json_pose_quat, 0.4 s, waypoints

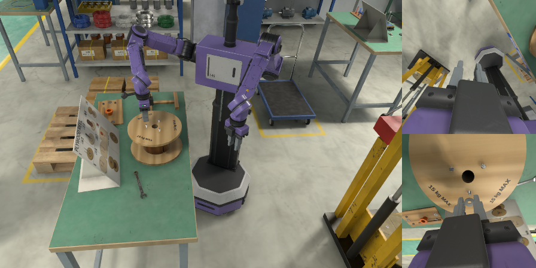R 520 -268 1071, 0 0 -100, 80 59 0, 23. L 572 213 1114, 0 0 -100, -44 -90 0, 28. Base. Camera 1500 407 1981, -71 -27 -66, -38 92 3
{"right": {"position": [0.520, -0.268, 1.071], "rotation": [0.000, 0.451, 0.893, 0.000], "gripper": 0.023}, "left": {"position": [0.572, 0.213, 1.114], "rotation": [0.002, -0.974, 0.225, -0.001], "gripper": 0.028}, "base": [0.000, 0.000, 0.000]}

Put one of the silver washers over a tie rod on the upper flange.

{"right": {"position": [0.521, -0.264, 1.042], "gripper": 0.019}}
